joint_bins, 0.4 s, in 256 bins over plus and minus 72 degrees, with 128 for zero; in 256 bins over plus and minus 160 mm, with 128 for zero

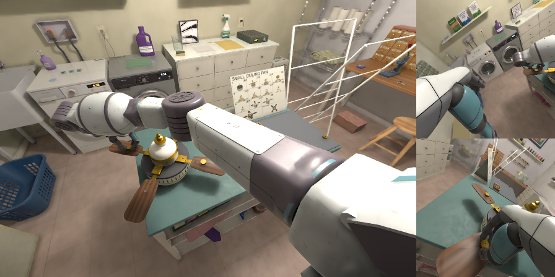R joints 92 -6 -92 51 64 -115 153, 759 103 121, 0 -1 -100, -14 -99 1, 16, tips 20 40 153, 34 77 154, 9 75 154. L joints 13 84 45 125 89 -98 31, 454 477 558, 0 0 -100, -100 0 0, 119, tips 21 14 152, 30 -130 154, 6 -130 154. Torso joints 531. Base. Head -25 46. Camera 148 -34 688, 63 -29 -72, -42 -91 0

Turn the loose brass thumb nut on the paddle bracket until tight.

131 134 122 144 124 135 113 43 128 126 128 128 131 128 128 131 129 128 128 128 128 128 128 128 255 128 128 128 128 128 128 128 128 128 128 128 128 128 128 128
